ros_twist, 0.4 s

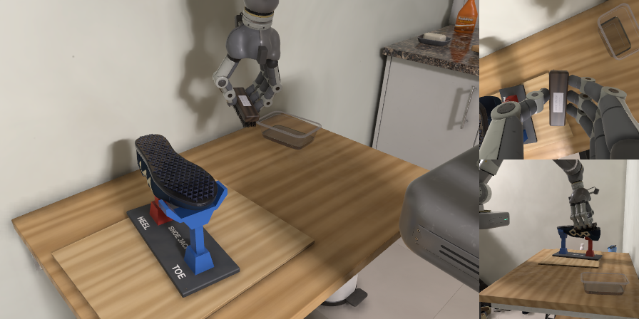R 633 61 238, 26 -2 -96, -33 -94 -7, 28, tips 0 -28 176, 30 23 178, 0 23 177, -30 24 177. Base. Camera -90 613 588, 70 -52 -49, -60 -80 -1

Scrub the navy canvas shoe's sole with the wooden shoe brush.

twist: {linear: {x: 0.100, y: -0.214, z: -0.054}, angular: {x: -0.07, y: -0.22, z: 0.46}}
gripper: {position: 0.013}
thumb: {thumb_x: 0.000, thumb_y: 0.000, thumb_z: 0.000}
index: {index_x: 0.000, index_y: 0.000, index_z: 0.000}
middle: {middle_x: 0.000, middle_y: 0.000, middle_z: 0.000}
ring: {ring_x: 0.000, ring_y: 0.000, ring_z: 0.000}
cmd_vel: {linear: {x: 0.000, y: 0.000}, angular: {z: 0.000}}
